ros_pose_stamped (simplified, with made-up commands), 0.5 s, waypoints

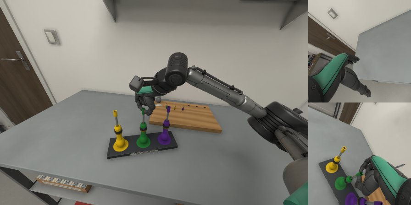R 472 -119 192, 5 3 -100, 94 33 5, 2, tips 17 34 106, 18 58 108, 7 45 63, -10 43 56, -22 41 51. L 506 329 288, 0 0 -100, -100 0 0, 96, tips 15 12 123, 21 -106 124, 4 -106 125, -13 -107 122, -28 -104 102. Base. Head -20 23. Camera 152 -32 436, 80 -32 -51, -35 -94 5
right_pose: {position: {x: 0.4720, y: -0.1192, z: 0.1924}, orientation: {x: 0.577, y: 0.816, z: 0.025, w: 0.012}}
right_gripper: {position: 0.0023}
right_thumb: {thumb_x: 0.0171, thumb_y: 0.0340, thumb_z: 0.1059}
right_index: {index_x: 0.0183, index_y: 0.0576, index_z: 0.1077}
right_middle: {middle_x: 0.0068, middle_y: 0.0451, middle_z: 0.0629}
right_ring: {ring_x: -0.0099, ring_y: 0.0430, ring_z: 0.0561}
right_little: {little_x: -0.0223, little_y: 0.0414, little_z: 0.0509}
left_pose: {position: {x: 0.5059, y: 0.3293, z: 0.2878}, orientation: {x: 0.707, y: -0.707, z: 0.000, w: 0.000}}
left_gripper: {position: 0.0960}
left_thumb: {thumb_x: 0.0151, thumb_y: 0.0120, thumb_z: 0.1231}
left_index: {index_x: 0.0211, index_y: -0.1057, index_z: 0.1242}
left_middle: {middle_x: 0.0040, middle_y: -0.1062, middle_z: 0.1253}
left_ring: {ring_x: -0.0125, ring_y: -0.1069, ring_z: 0.1215}
left_little: {little_x: -0.0281, little_y: -0.1044, little_z: 0.1022}
base: {forward: 0.0000, left: 0.0000, turn_left: 0.000}
head: {pan: -0.357, tilt: 0.401}

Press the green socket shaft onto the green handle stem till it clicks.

right_pose: {position: {x: 0.4726, y: -0.1192, z: 0.1789}, orientation: {x: 0.577, y: 0.816, z: 0.023, w: 0.010}}
right_gripper: {position: 0.0000}
right_thumb: {thumb_x: 0.0193, thumb_y: 0.0500, thumb_z: 0.0980}
right_index: {index_x: 0.0224, index_y: 0.0416, index_z: 0.0978}
right_middle: {middle_x: 0.0068, middle_y: 0.0444, middle_z: 0.0626}
right_ring: {ring_x: -0.0101, ring_y: 0.0428, ring_z: 0.0560}
right_little: {little_x: -0.0220, little_y: 0.0413, little_z: 0.0509}
left_pose: {position: {x: 0.5068, y: 0.3292, z: 0.2874}, orientation: {x: 0.707, y: -0.707, z: 0.000, w: 0.000}}
base: {forward: -0.0001, left: 0.0000, turn_left: 0.000}
